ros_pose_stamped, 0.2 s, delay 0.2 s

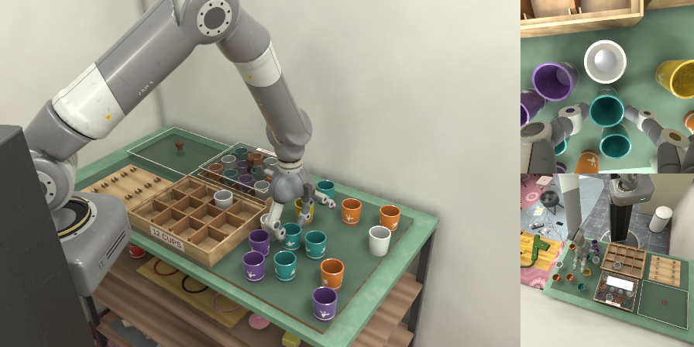R 426 -369 78, 1 -1 -100, 83 -56 1, 48, tips 0 -38 175, 30 126 155, 0 34 178, -30 127 155. Base. Camera -530 -535 835, 83 21 -52, 22 -98 -5
pose: {position: {x: 0.4257, y: -0.3687, z: 0.0779}, orientation: {x: 0.882, y: 0.471, z: 0.002, w: 0.004}}
gripper: {position: 0.0479}
thumb: {thumb_x: 0.0000, thumb_y: -0.0375, thumb_z: 0.1755}
index: {index_x: 0.0303, index_y: 0.1261, index_z: 0.1554}
middle: {middle_x: 0.0000, middle_y: 0.0337, middle_z: 0.1781}
ring: {ring_x: -0.0303, ring_y: 0.1266, ring_z: 0.1550}
base: {forward: 0.0000, left: 0.0000, turn_left: 0.000}

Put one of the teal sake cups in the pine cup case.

pose: {position: {x: 0.4258, y: -0.3688, z: 0.0928}, orientation: {x: 0.882, y: 0.471, z: 0.002, w: 0.004}}
gripper: {position: 0.0331}
thumb: {thumb_x: 0.0000, thumb_y: -0.0312, thumb_z: 0.1740}
index: {index_x: 0.0303, index_y: 0.1262, index_z: 0.1553}
middle: {middle_x: 0.0000, middle_y: 0.0211, middle_z: 0.1753}
ring: {ring_x: -0.0303, ring_y: 0.1267, ring_z: 0.1549}
